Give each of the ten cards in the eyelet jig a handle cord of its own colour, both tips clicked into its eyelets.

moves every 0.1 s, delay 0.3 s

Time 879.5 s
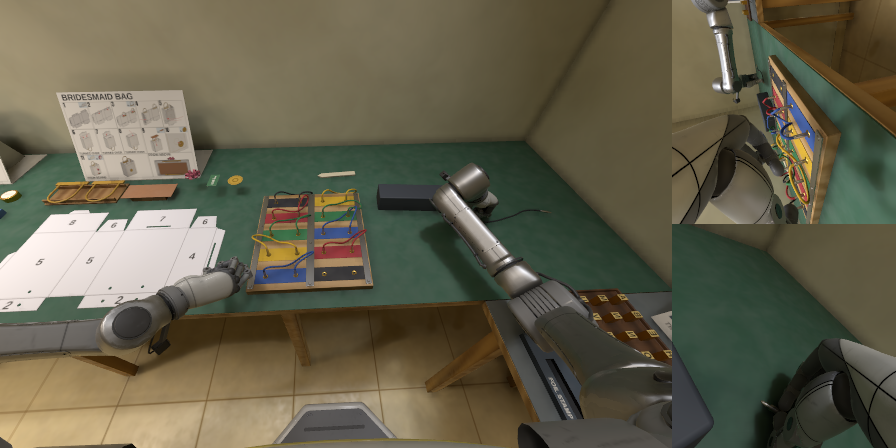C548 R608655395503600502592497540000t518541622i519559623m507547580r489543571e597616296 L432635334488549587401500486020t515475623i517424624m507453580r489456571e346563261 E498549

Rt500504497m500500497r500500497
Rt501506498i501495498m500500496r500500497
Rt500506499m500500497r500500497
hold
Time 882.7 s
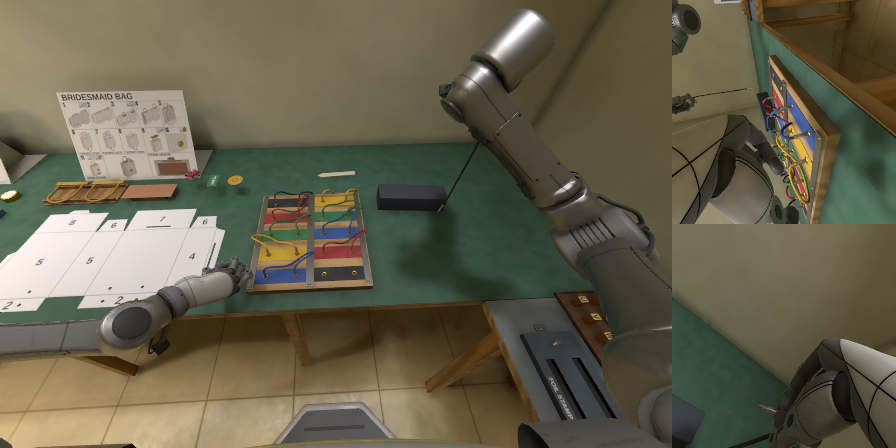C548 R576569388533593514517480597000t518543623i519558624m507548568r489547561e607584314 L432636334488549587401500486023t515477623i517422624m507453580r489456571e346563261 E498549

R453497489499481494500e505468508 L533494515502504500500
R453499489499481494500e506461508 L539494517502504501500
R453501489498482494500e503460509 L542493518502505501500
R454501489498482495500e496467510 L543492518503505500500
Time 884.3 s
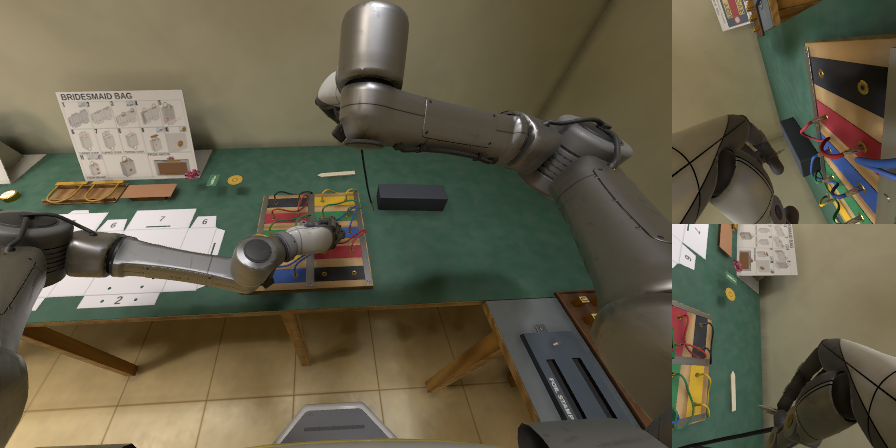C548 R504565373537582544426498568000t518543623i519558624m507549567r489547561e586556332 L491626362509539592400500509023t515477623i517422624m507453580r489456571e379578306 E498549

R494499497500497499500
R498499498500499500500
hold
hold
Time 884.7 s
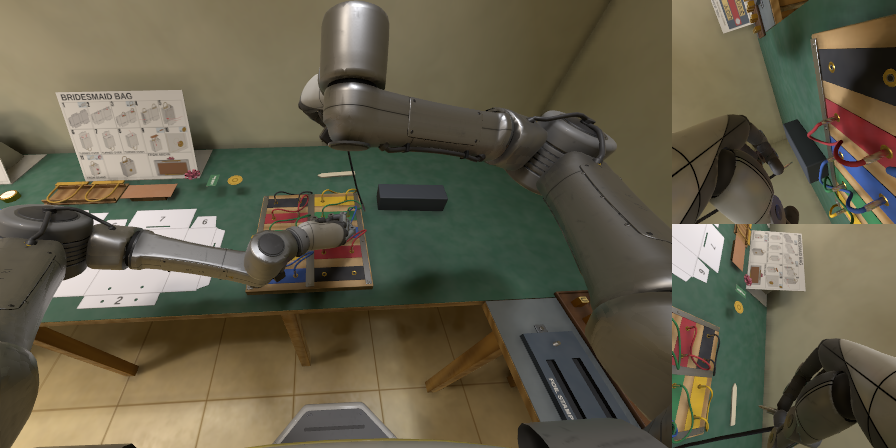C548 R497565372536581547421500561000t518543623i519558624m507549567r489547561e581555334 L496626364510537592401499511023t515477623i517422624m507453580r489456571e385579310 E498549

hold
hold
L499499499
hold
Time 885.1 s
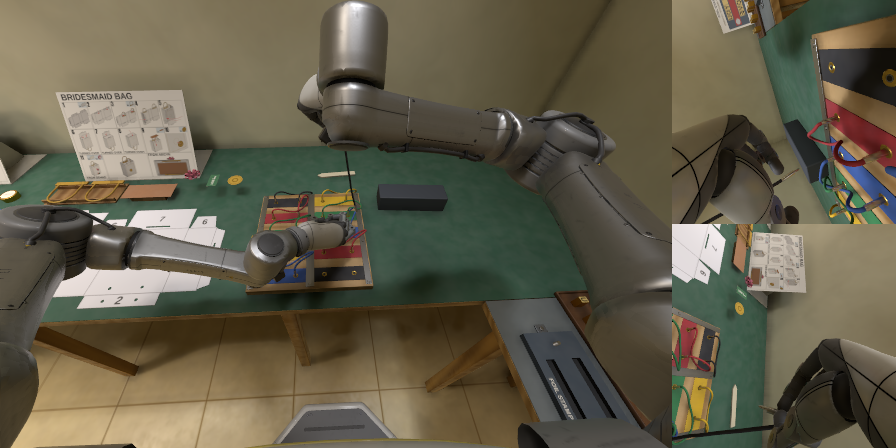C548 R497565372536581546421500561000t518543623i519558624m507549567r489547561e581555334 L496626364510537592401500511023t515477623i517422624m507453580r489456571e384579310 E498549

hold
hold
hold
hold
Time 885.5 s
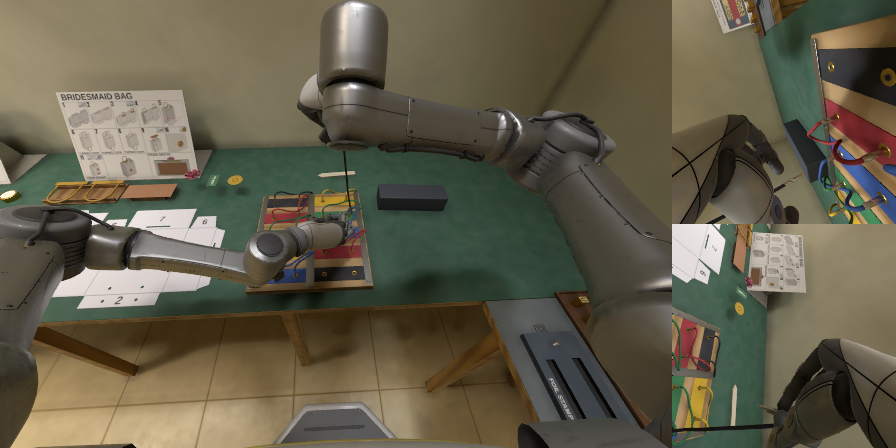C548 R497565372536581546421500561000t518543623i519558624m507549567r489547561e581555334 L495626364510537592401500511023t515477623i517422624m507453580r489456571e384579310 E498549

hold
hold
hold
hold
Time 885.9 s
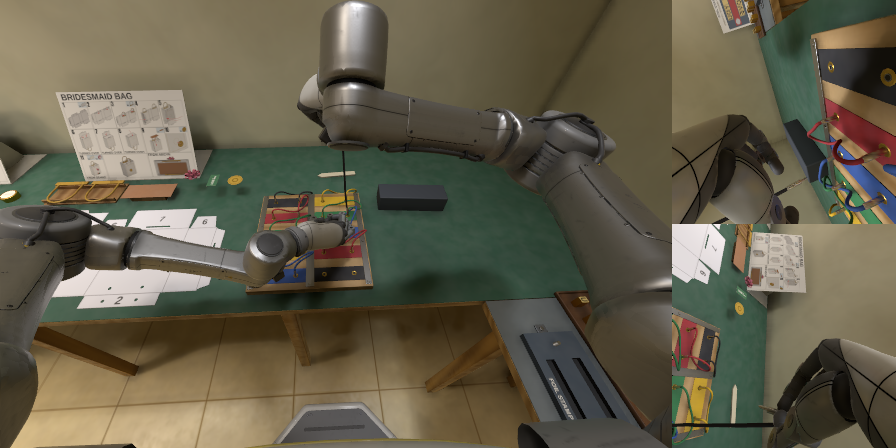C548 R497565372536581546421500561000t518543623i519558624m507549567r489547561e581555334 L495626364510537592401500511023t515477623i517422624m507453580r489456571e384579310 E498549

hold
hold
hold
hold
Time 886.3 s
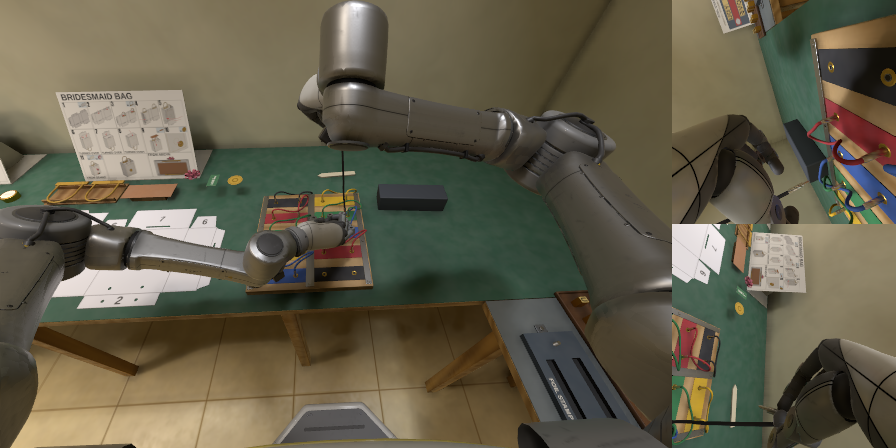C548 R497565372536581546421500561000t518543623i519558624m507549567r489547561e581555334 L495626364510537592401500511023t515477623i517422624m507453580r489456571e384579310 E498549

Re501496500
R500499499e508483499
Re512468498
Rt501510496e513459496
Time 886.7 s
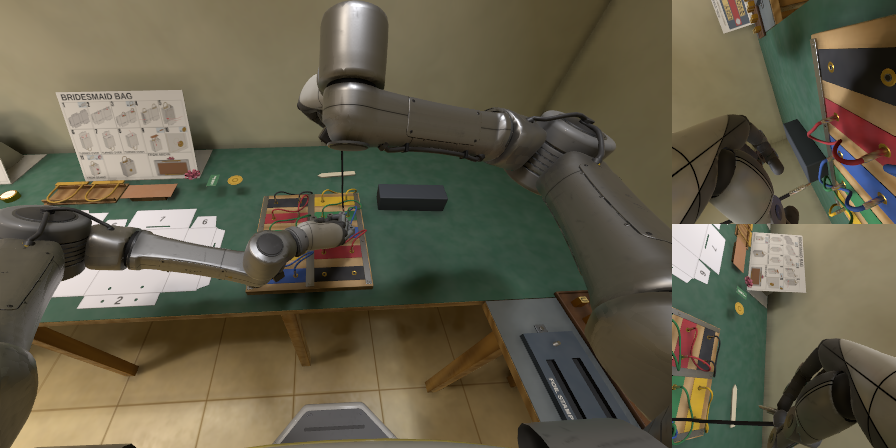C548 R497565372536581546421500561000t518543623i519558624m507549567r489547561e581555334 L495626364510537592401500511023t515477623i517422624m507453580r489456571e384579310 E498549

Rt501510496e512459495
Rt501510496e509468495
Rt501510495
Rt501510495
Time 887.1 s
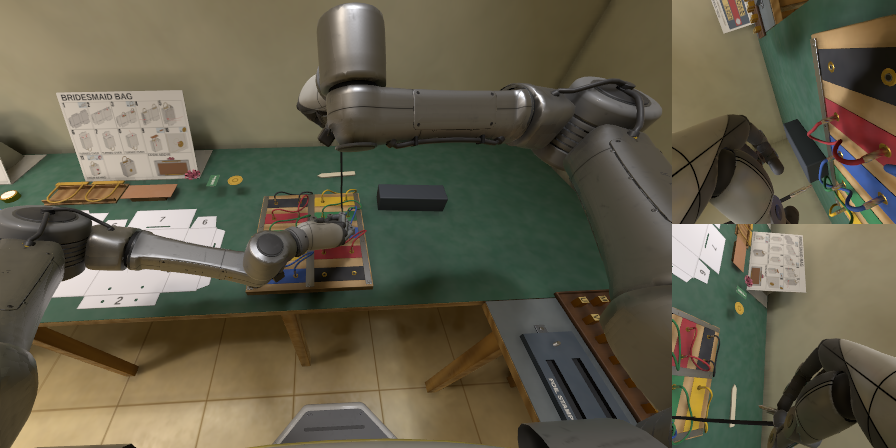C548 R497565372536581547421500561000t518543623i519558624m507549567r489547561e586539333 L495625364510537592401500511023t515477623i517422624m507453580r489456571e384579310 E498549

Rt501510495
Rt501510496
Rt501510496
Rt501510496
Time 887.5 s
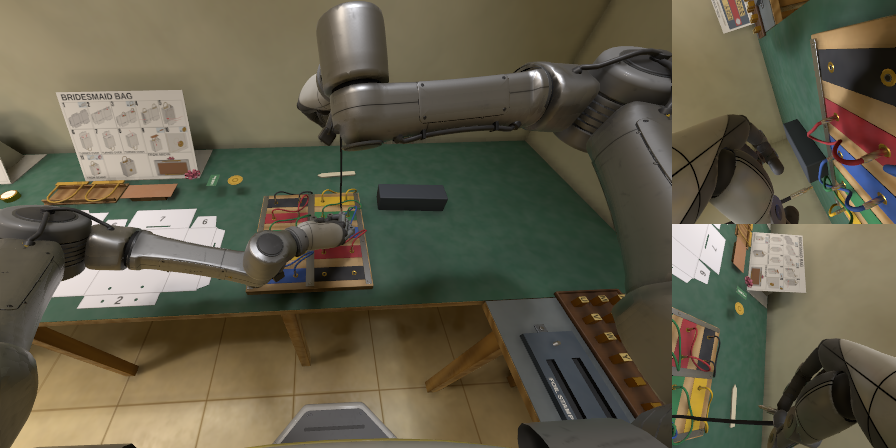C548 R497565372536581546421500561000t518542623i519558624m507549567r489547561e587535332 L495626364510537592401500511023t515477623i517422624m507453580r489456571e384579310 E498549

Rt501510495
Rt501510495
Rt501510496
Rt501510496
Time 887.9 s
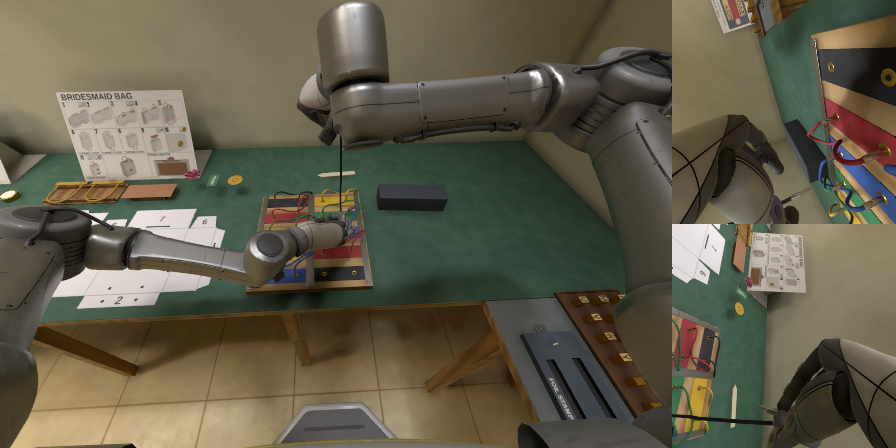C548 R497565372536581546421500561000t518542623i519558624m507549567r489547561e587535332 L495626364510537592401500511023t515477623i517422624m507453580r489456571e384579310 E498549

Rt501510496
Rt501510496
Rt501510496
Rt501510495
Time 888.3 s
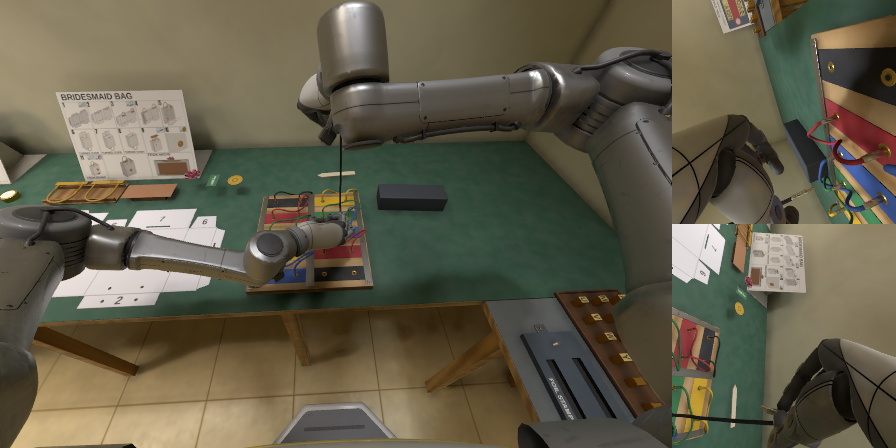C548 R497565372536581546421500561000t518542623i519558624m507549567r489547561e587535332 L495626364510537592401500511023t515477623i517422624m507453580r489456571e384579310 E498549

Rt501510495
Rt501510496
Rt501510496
Rt501510496
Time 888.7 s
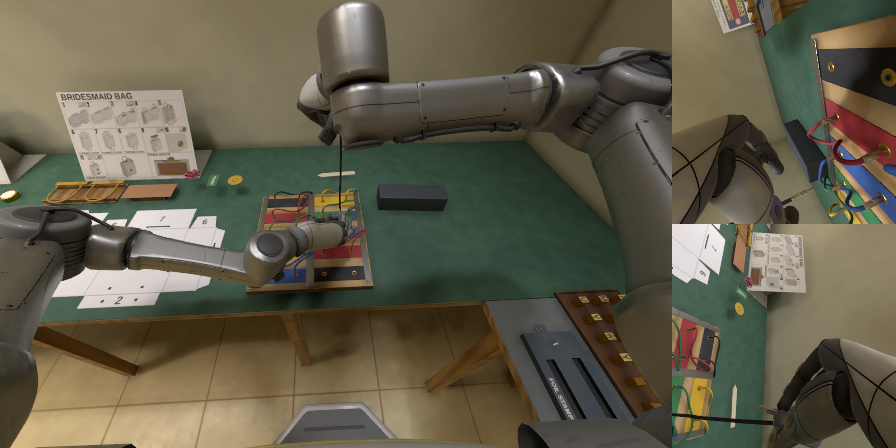C548 R497565372536581546421500561000t518542623i520558624m507549567r489547561e587535332 L495626364510537592401500511023t515477623i517422624m507453580r489456571e384579310 E498549

Rt501511496
Rt501511496
Rt501510495 Lt500498500i500501500
Rt501510495 L504501505500500499500t501495500i501505500
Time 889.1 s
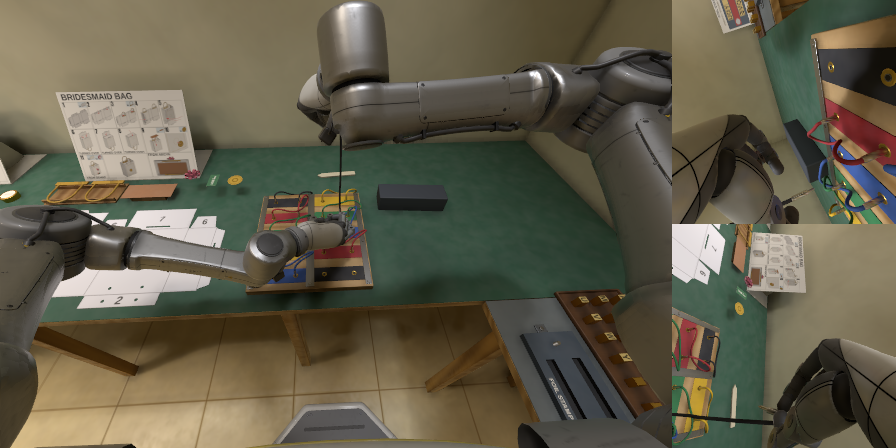C548 R497565372536581546421500561000t518542623i519558624m507549567r489547561e587535332 L495626364510537592401500511023t515477623i517422624m507453580r489456571e384579310 E498549

Rt501510495 L508504513500501498500t501495500
R501499499t501510495 L510505519t501495500i501505500
Rt501510495 L509504521500500499500t501495500i500505500
Rt501510495 L507501519500500499500t501495500i500505500
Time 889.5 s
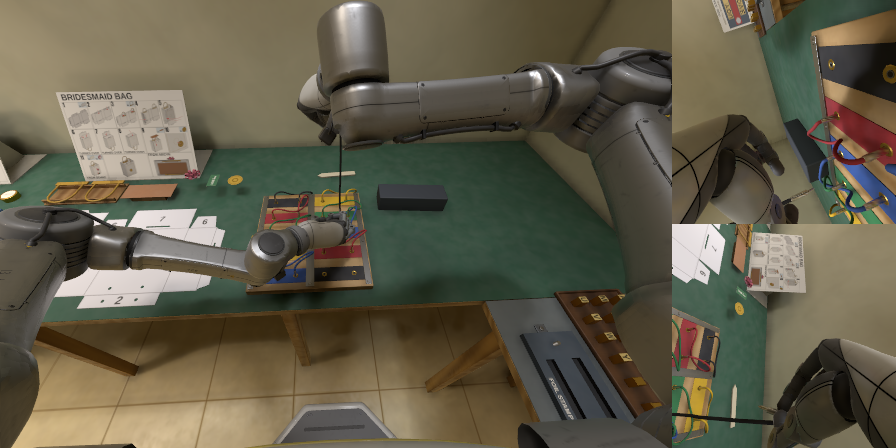C548 R497565372536581546421500561000t518542623i519558624m507549567r489547561e587535332 L497626366511537592401501511018t516474623i518425624m507453580r489456571e385579310 E498549

Rt501510496 L504500515t501495500i500505500e507502504
Rt501510496 L502499509t501495500i501505500e505500503
Rt501510496 L501499505t501495500i501505500e503500502
Rt501510495 Lt501495500i501505500
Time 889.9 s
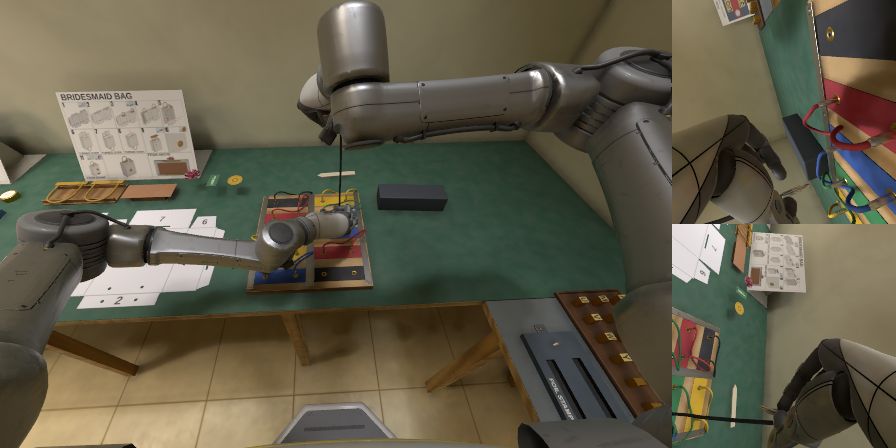C548 R497565372536581546421500561000t518542623i519558624m507549567r489547561e587535332 L500628374512537592401502512009t517468622i518431624m507453580r489456571e389582311 E498549

Rt501510495 Lt501495500i500505500
Rt501510495 Lt501495500i500505500
Rt501510496 Lt501495500i500505500
Rt501511496 Lt501495500i501506500
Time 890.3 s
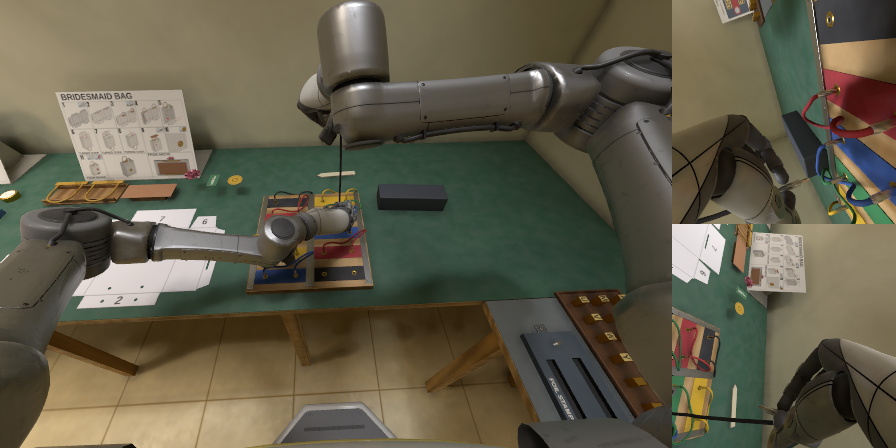C548 R497565372536581546421500561000t518542623i519558624m507549567r489547561e587535332 L500628376512537592401502512000t518461622i519438624m507453580r489456571e390582312 E498549

Rt501511496 Lt500497499i500503498
Rt501511495 Lt500494497i501506496m500500498r500500497
Rt501510495i502490494 Lt501490495i502510494m500500496
Rt501510495 Lt501490495r500500497
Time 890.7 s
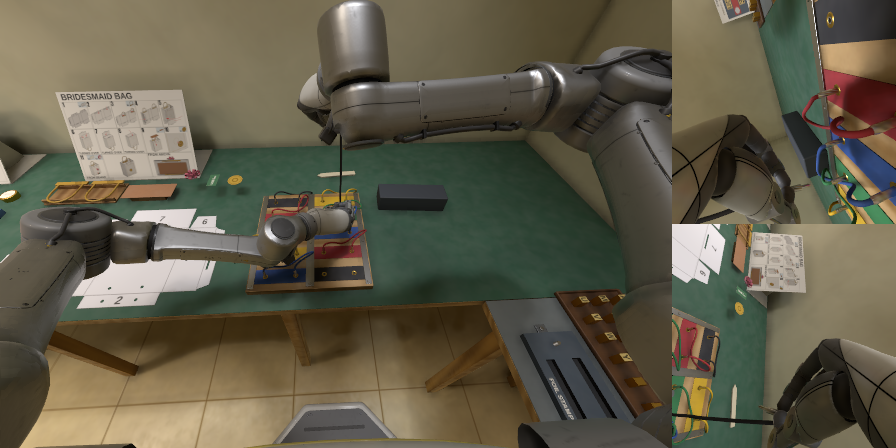C548 R497565372536581546421500561000t518542623i519558624m507549567r489547561e587535332 L500628376512537592401502512000t518457623i519442625m507453580r489456571e390582312 E498549

Rt501510495 Lt501489495m500500497r500500497
Rt501510496 Lt501489495m500500497r500500497
Rt501511496 Lt501489496m500500497r500500497
R501500499t501511496 Lt501490496i502511494m500500497r500499497
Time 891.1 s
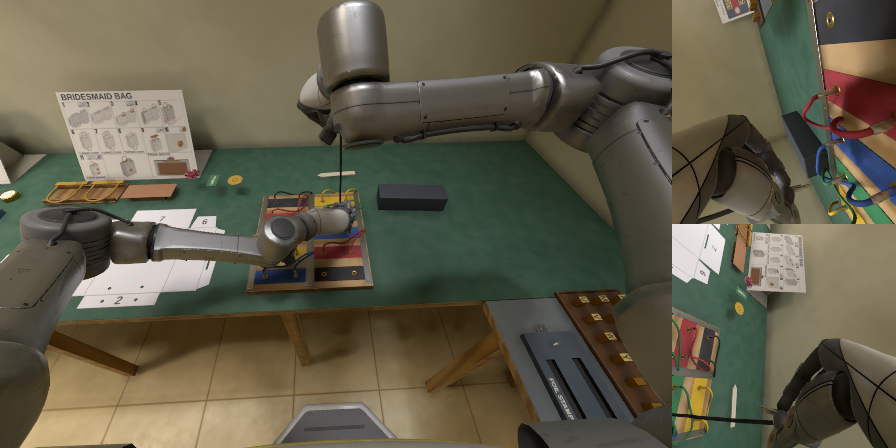C548 R497565372536581546421500561000t518542623i520558624m507549567r489547561e587535332 L500628376512537592401502512000t518457622i519441624m507453576r489456567e390582312 E498549

R505507498502497500500t501511496 Lt501490496m500500497r500499497
R510516498504494499500t501510496
R517528498506491498500t501510495e525520491 Lt501490496m500500497r500499497
R523538499507489497500t501510495
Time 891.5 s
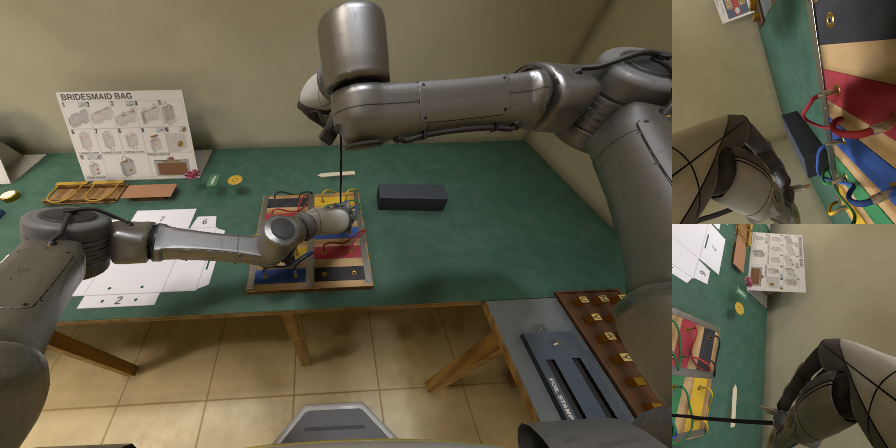C548 R498566372535581548420499560000t518542623i520558624m507549567r489547561e588536331 L500628376512537592401502512000t518457622i520442625m507453572r489456563e390582312 E498549

R528546499508486497500 L499499493
R529550499509484497500 L496500485t501489496m500499499r500499499
R530551498510484497500 L493502476499500501500
R530551498511484497500 L491503469498500501500
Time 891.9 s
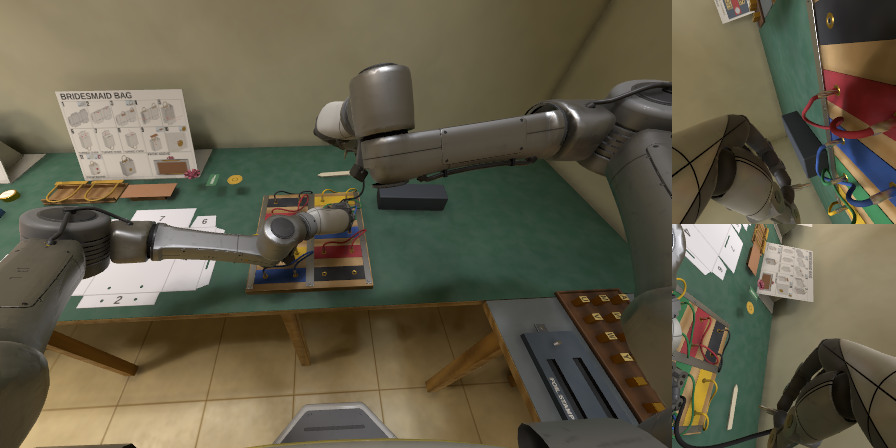C548 R506581373530574560412497547000t518542623i520557624m507549567r489547561e602546326 L500627375512537592401502512000t518457623i520442624m507453569r489455561e389582312 E498549

R530552496510484497500e540535462 L488503463497500501500e487496491
R529553493510484497500e536532460 L486504458497499501500e486497490
R526551485510485497500 L486506456496499501500e486500488
R522549475509486497500 L487509456496500501500e487504487
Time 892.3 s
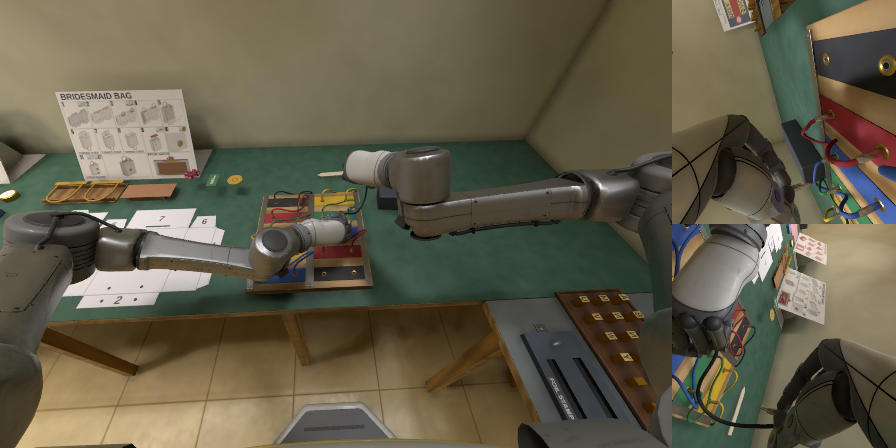C548 R518602373517563576403496525000t518542623i520557624m507549567r489547561e619563312 L496629364512540591401501512000t518457623i520442625m507452568r489454560e384581308 E498549

R515541466507488497500 L490513463497500501500
R509535461505491498500 L494520470497500501500
R505525465504494499500 L497521479497500501500
R502518471503496499500 L499519486497500501500
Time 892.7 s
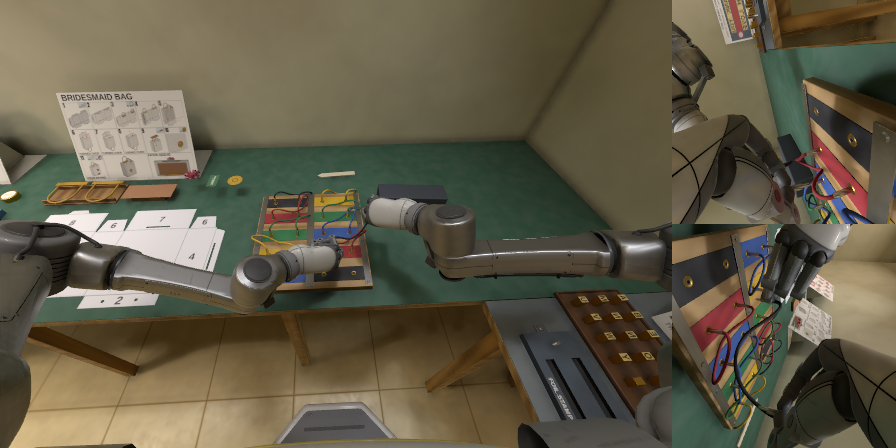C548 R526620366504553585400498506000t518542623i520557624m507549567r489547561e628573299 L491632348511544589401501512000t518457623i520442625m507452568r489454560e379582305 E498549

R501509482 L500512493
R500503493500499500500
R499499499
hold
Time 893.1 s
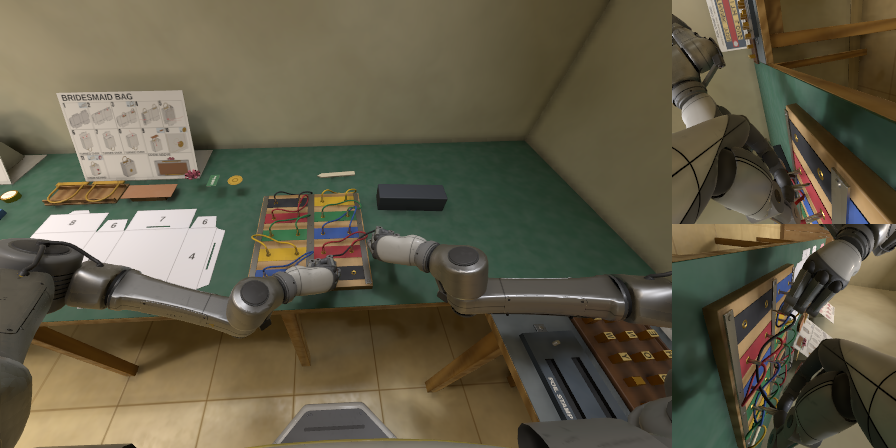C548 R528630352498548588400500498000t518542623i520557624m507549567r489547561e634584285 L490641340510548587401500512000t518457623i520442625m507452568r489454560e378589300 E498549

hold
hold
hold
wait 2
L500500495
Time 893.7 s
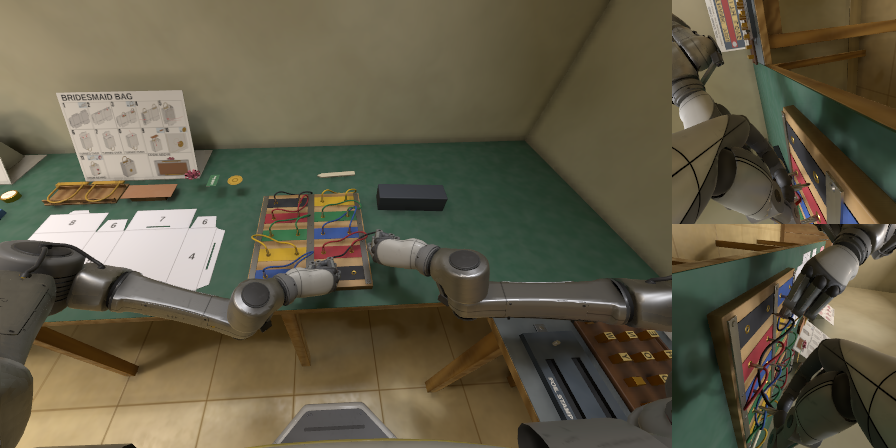C548 R528630352498549587400500497000t518542623i520557624m507549567r489547561e634584284 L490641340510548587401500512000t518457623i520442625m507452568r489454560e378589300 E498549

L500501492
L500502493
L499503497
R499499499 L499503499
L499503499
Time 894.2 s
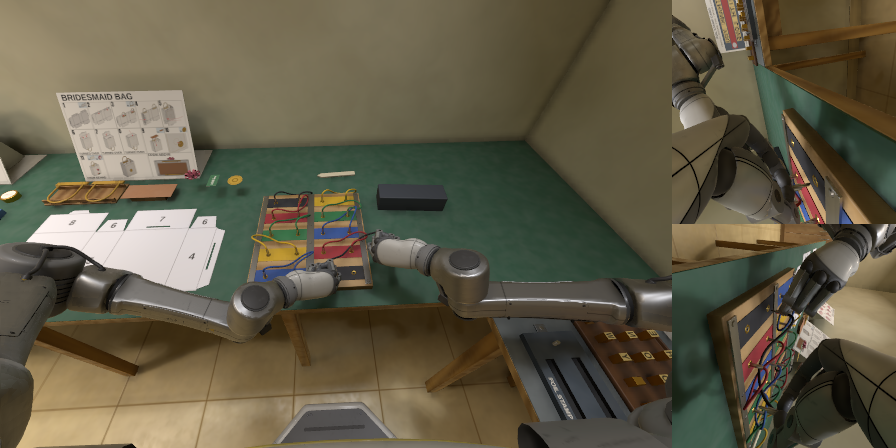C548 R528630352498549587400500497000t518542623i520557624m507549567r489547561e634584285 L490642338510548587401500512000t518457623i520442625m507452568r489454560e378590300 E498549

L499503499
L499503498
L498502498
L498502498
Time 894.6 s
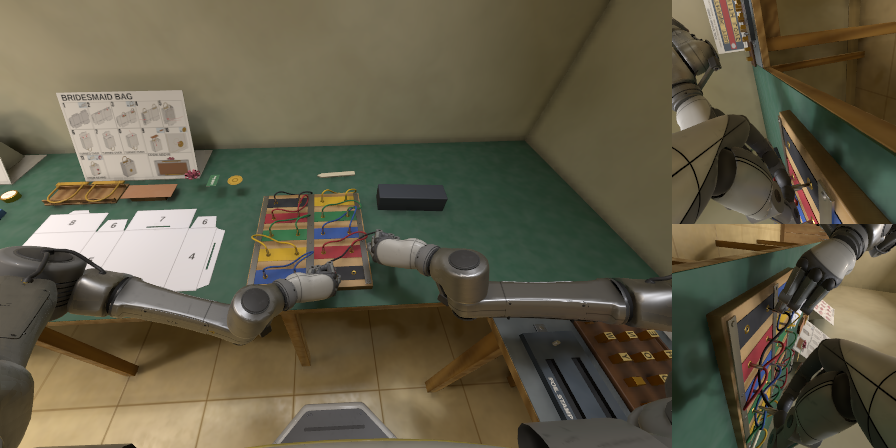C548 R528630352498549587400500497000t518542623i520557624m507549567r489547561e634584285 L490643338510548587401500512000t518457623i520442625m507452568r489454560e378591299 E498549

L498501499
hold
hold
hold
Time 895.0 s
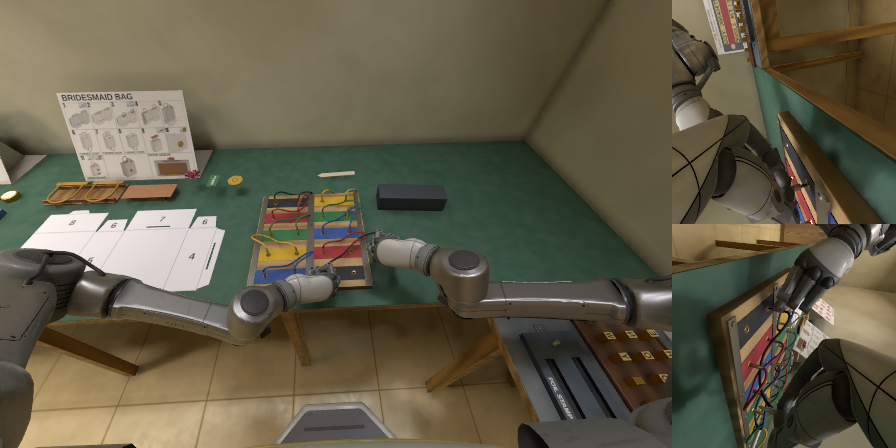C548 R528630352498549587400500497000t518542623i520557624m507549567r489547561e634584285 L490644338510548587401500512000t518457623i520442624m507452568r489454560e378591298 E498549

hold
L499501499502500499500e501502499
L499502499505500499500t502484492i503515491m500499500r500500501
L499503500506500499500t502481490i503518489
L499503500506500499500t502480490
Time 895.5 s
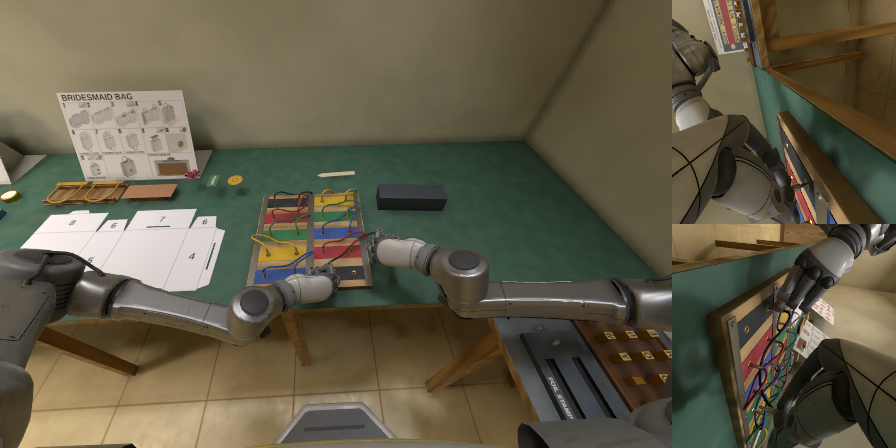C548 R528630352498549587400500497000t518542623i520557624m507549567r489547561e634584285 L489644338510548587401500512000t518457623i520442624m507452568r489454560e378591298 E498549

L499503500505500500500t502480490
L499503500503499500500t502481490i504519488r500500499
L499503500t502481490
Lt502481490
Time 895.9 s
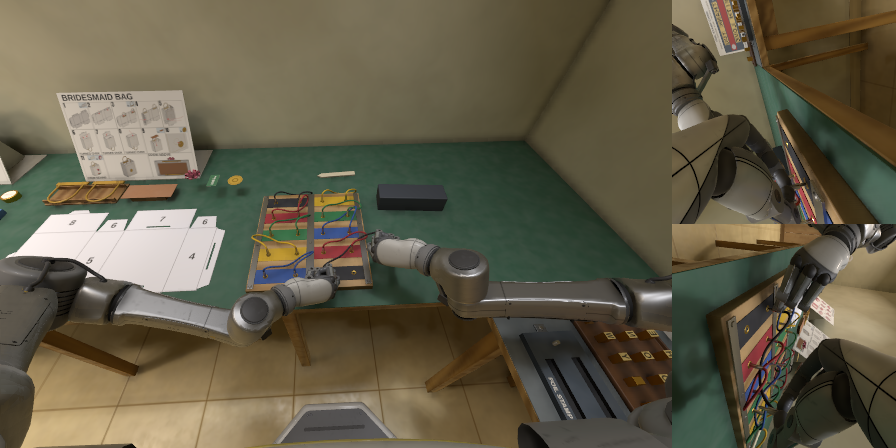C548 R528630352498549587400500497000t518542623i520557624m507549567r489547561e634584285 L489644338511541591401501512000t518457623i519442624m507451568r489454561e378594296 E498549

Lt502481490
Lt502481490
Lt503477488i505521486
Lt503471483i506527480
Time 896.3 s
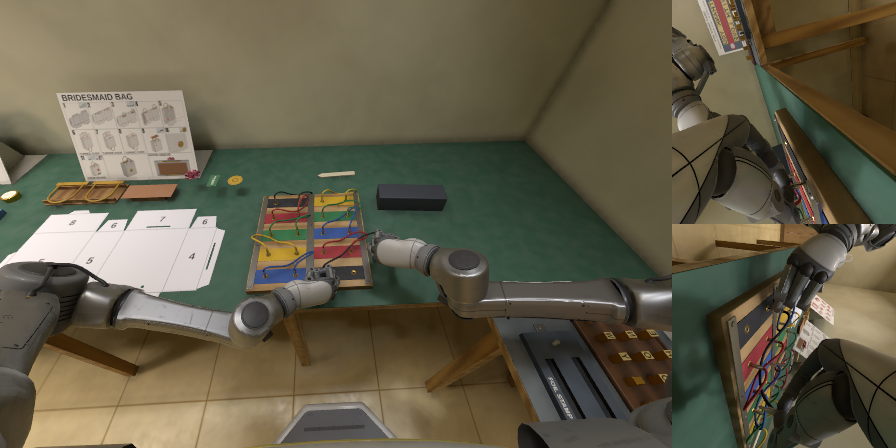C548 R528630352498549587400500497000t518542623i520557624m507549567r489547561e634584285 L489645338510538592401500511000t518457623i519442624m507451568r489454560e378596295 E498549

Lt504470482i507528479
L500502499t504470482
L500504499t504470482
L499506499t504470482
L499508499500500500500t504470482
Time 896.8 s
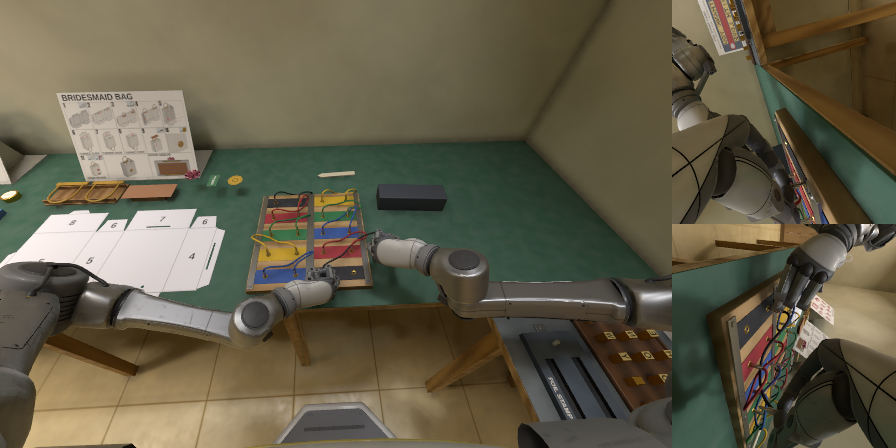C548 R528630352498549587400500497000t518542623i520557624m507549567r489547561e634584285 L489645338510538592401500511000t518457623i519442624m507451568r489454560e378596295 E498549

L499509499t504470482
L499510499t504470482
Lt504470482
Lt504470482
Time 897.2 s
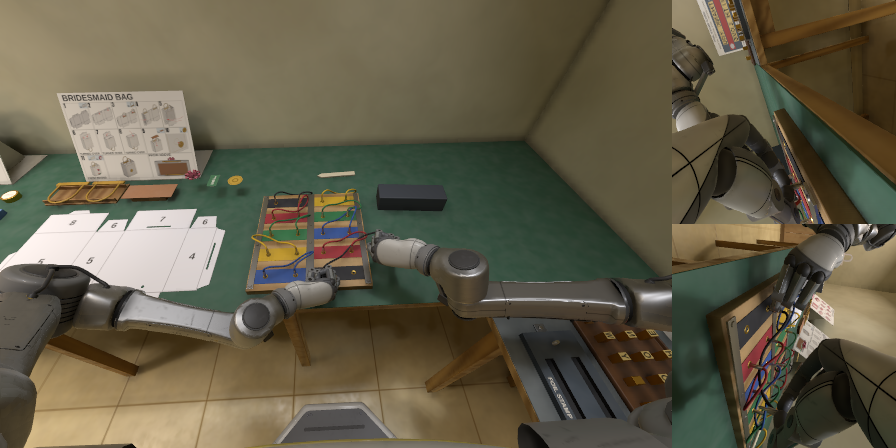C548 R528630352498549587400500497000t518542623i520557624m507549567r489547561e634584285 L490646339511538592401501511000t518456623i519442624m507451568r489454560e378597295 E498549

Lt504470482
Lt504470482
Lt504470482
Lt504470482
Lt503477487i505522485
L499504499t501492497i502508496
L499502499t500501500i500499500
L499501499
R498499498 L499498498t500501500i499499500
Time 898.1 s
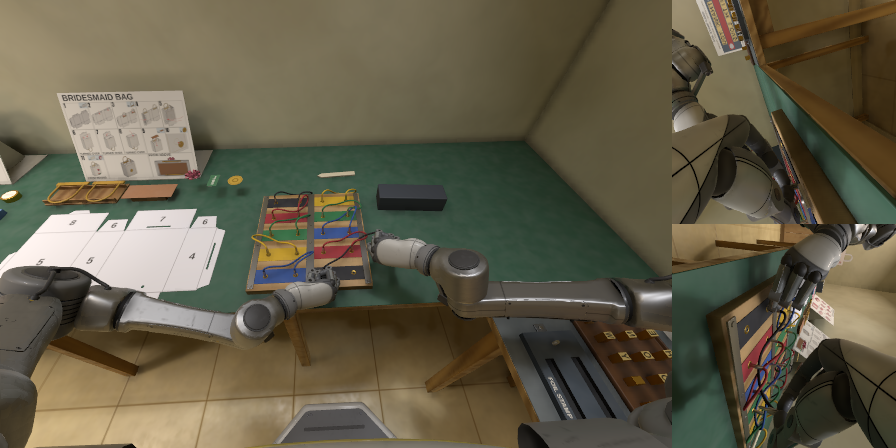C548 R528630352498549587400500497000t518542623i520557624m507549567r489547561e634584285 L490647339510538592401501511000t518457623i519442624m507451568r489454560e378597295 E498549

R491501494 L497494492t500502500i500499500
R482503488 L494490486t499503500i499497500e492493498
R474505482 L484485488498500500500t499506500i499494500m500501503r500501503
R469507480 L474482495495500501500t499508500i499491500m500502505r500501506
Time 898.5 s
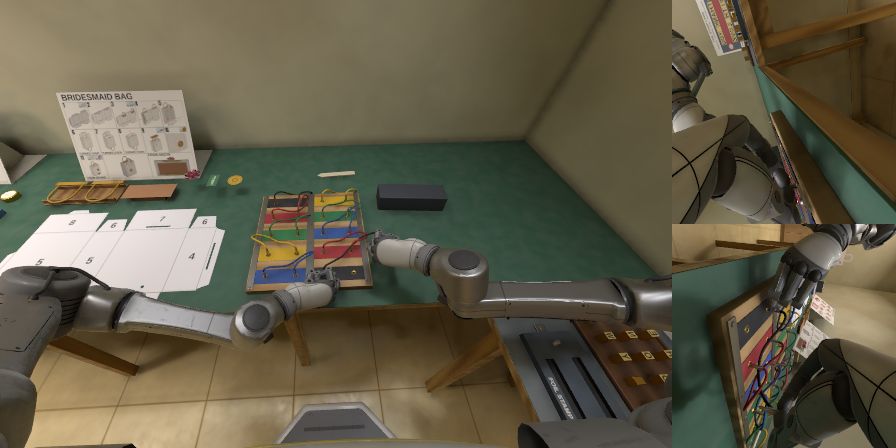C548 R526631351498549587400500497000t518542623i520557624m507549567r489547561e633585285 L489646337510538592401500511000t518458623i519440624m507451568r489454560e378597294 E498549

R469514481 L469482501494500501500t499510499i499490499m500502508r500501507
R473518484e477528506 L469483504494500500500t498511499i499490499m500501508r500501506e474465491
R482519488e483522502 L473485505495500500500i499493500r500501505
R489517493e489516498 L480489503m499499503r500501504
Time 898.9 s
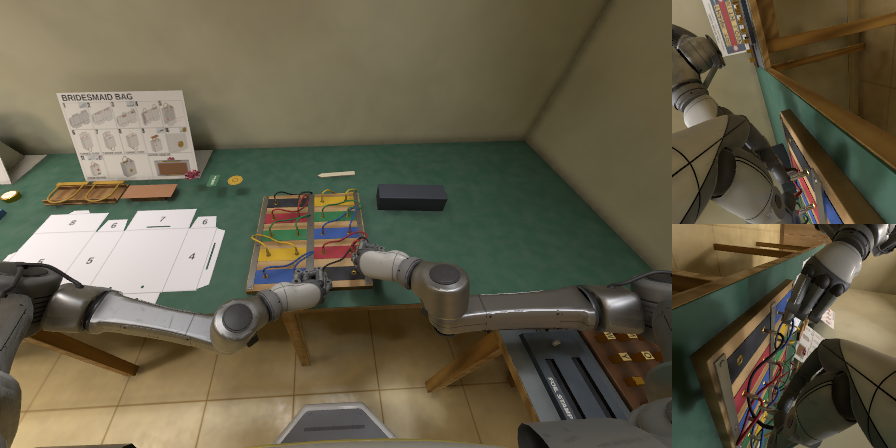C548 R516633345498549587400500497000t518542623i520557624m507549567r489547561e628592288 L482641334510543590401500511006t517465623i518433624m507453572r489455564e372591292 E498549

R495510496e494509498 L490493501499500500500
R499503498e498502500 L496498500499500500500m500500501
Re500499501 Lm500500501
hold
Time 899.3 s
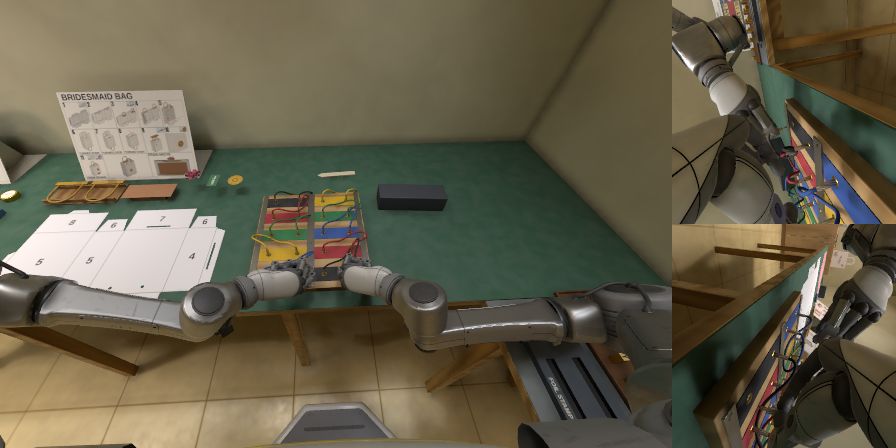C548 R509641341498549587400500498000t518542623i520557624m507549567r489547561e621602289 L472636336510548587401500511019t516474622i517425624m507453579r489456571e363578288 E498549

L501499499
hold
hold
R501500500
hold
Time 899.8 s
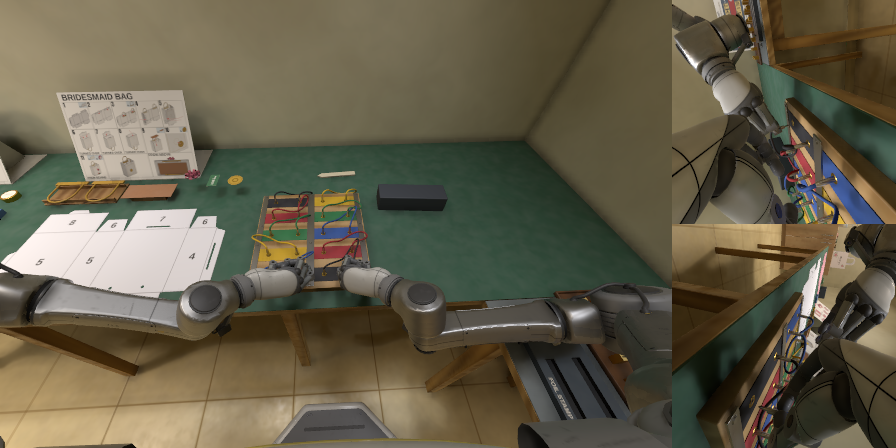C548 R509641341498549587400500497000t518542623i520557624m507549567r489547561e620603289 L471636336510549587401501511019t516474622i517424624m506453580r489456571e362577288 E498549

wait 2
R500500496
R499501495
R499502496
R500503498501500500500
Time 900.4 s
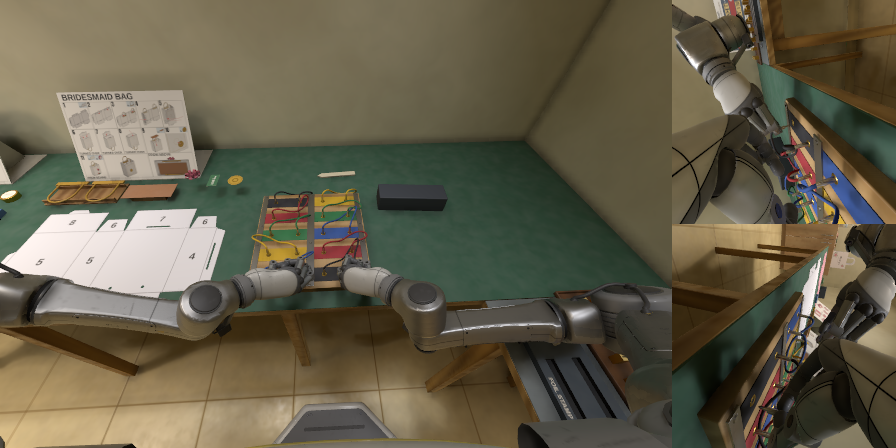C548 R510642341498549587400500497000t518542623i520557624m507549567r489547561e620603289 L471636336510549587401501511019t516474622i517424624m506453580r489456571e362577288 E498549

R500504499
R500504499
R500503498
R501502497
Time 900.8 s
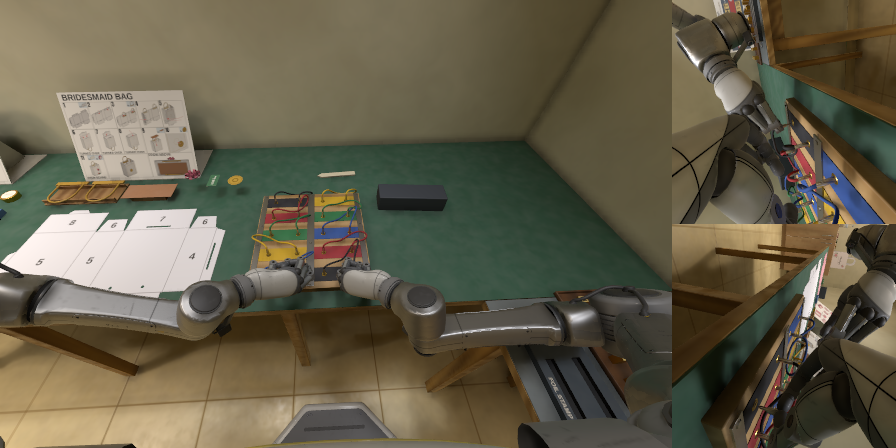C548 R509643340498548588400500497000t518542623i520557624m507549567r489547561e620604288 L471636336510549587401501511019t516474622i517424624m506453580r489456571e362577288 E498549

R501502496
hold
hold
R501501498
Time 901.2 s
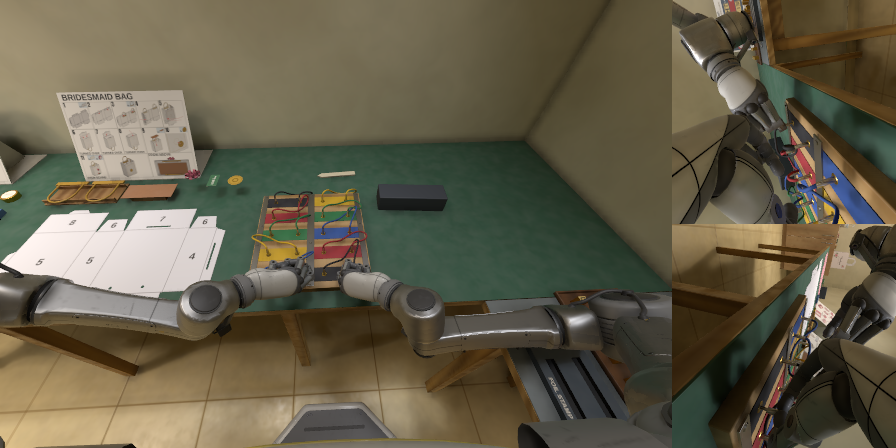C548 R509644340498548588400500497000t518542623i520557624m507549567r489547561e620605287 L471636336510549587401501511019t516474622i517424624m506453580r489456571e362577288 E498549

hold
hold
hold
hold
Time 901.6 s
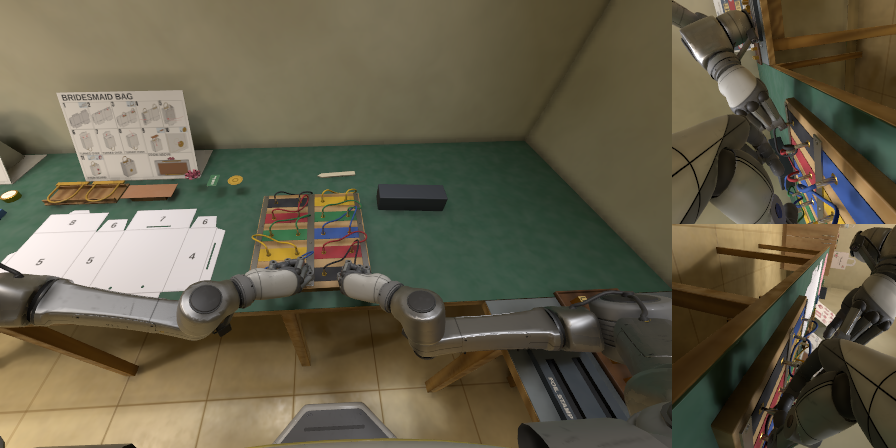C548 R510644339498548588400500497000t518542623i520557624m507549567r489547561e620605286 L471636336510549587401501511019t516474622i517424624m506453580r489456571e362577288 E498549

R500501499502500500500t503513495i502489494
R500502499505500500500t503519491i503484490m500499501
R501502499506500500500i503483490
R501503499506500500500t503519491i503483489
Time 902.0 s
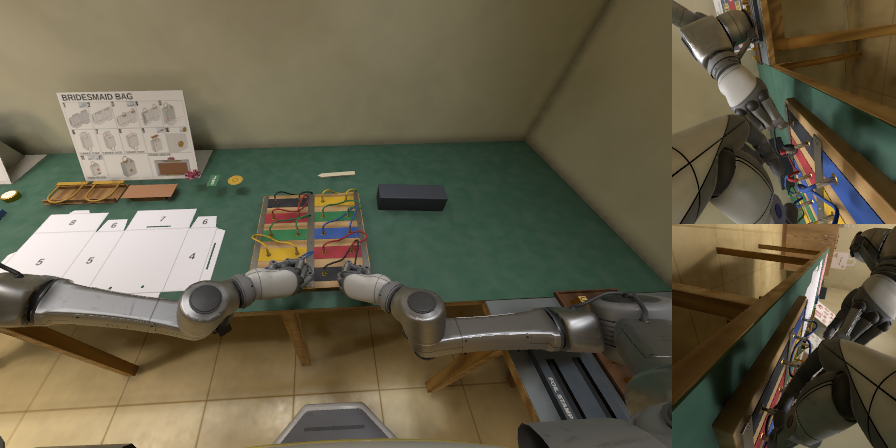C548 R510644339498548588400500497000t518542623i520557624m507549567r489547561e620605286 L471636336510549587401501511019t516474622i517424624m506453580r489456571e362577288 E498549

R501503500505500500500
R501504500504500500500
hold
hold
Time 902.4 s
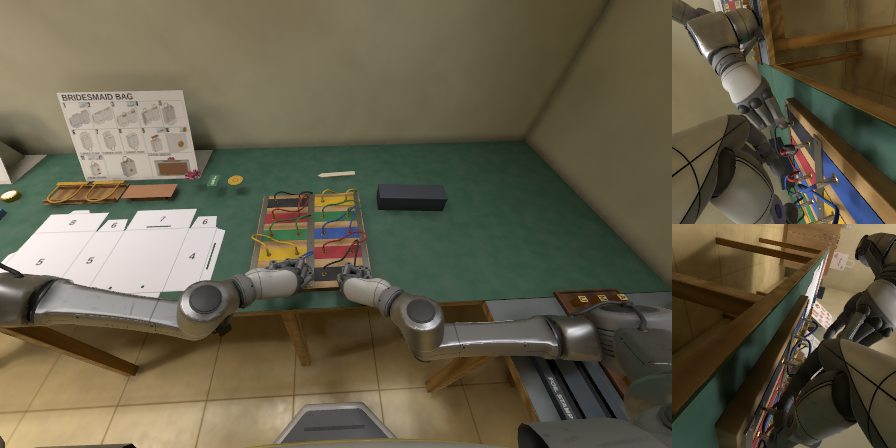C548 R510645339498540592400500497000t518542623i520558624m507548568r489547561e620608283 L471636336510548587401501511019t516474622i517424624m506453580r489456571e362577288 E498549

hold
Rt505527486i505476483
Rt505530483i506474480
R501503499t505530482i506473479
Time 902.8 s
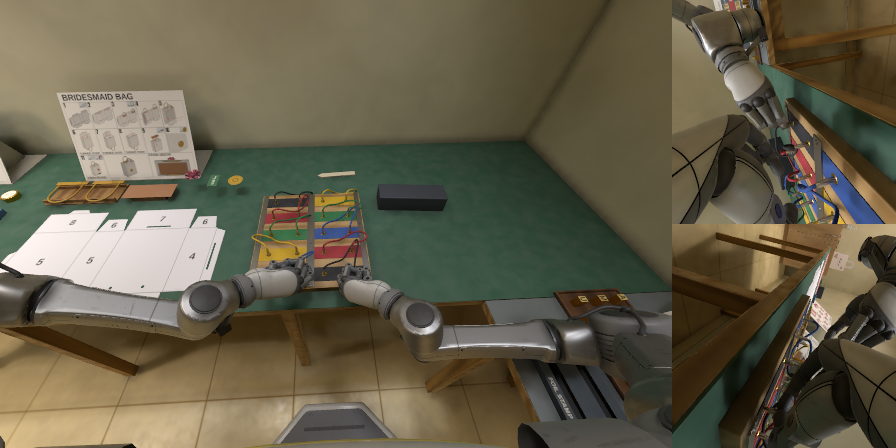C548 R510645340498538593400500497000t518543623i520558624m507548568r489547561e619609282 L471636336510549587401501511019t516474622i517424624m506453580r489456571e362577288 E498549

R500504499t505530482m500501499
R500506499t505530482
R501508500t505531482
R501509500t505530482
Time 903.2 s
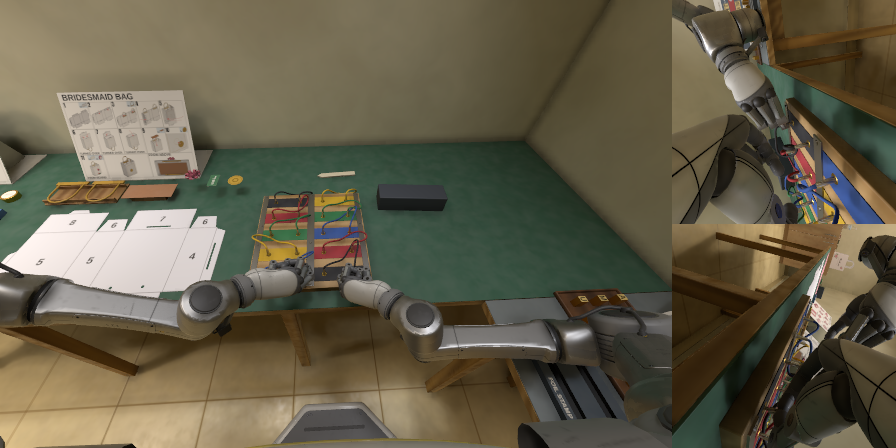C548 R510645340498538593400500497000t518543623i519557624m507548568r489547561e619609282 L471636336510548587401501511019t516474622i517424624m506453580r489456571e362577288 E498549

R501510499t505530482
Rt504530482
Rt504530482
Rt504530482
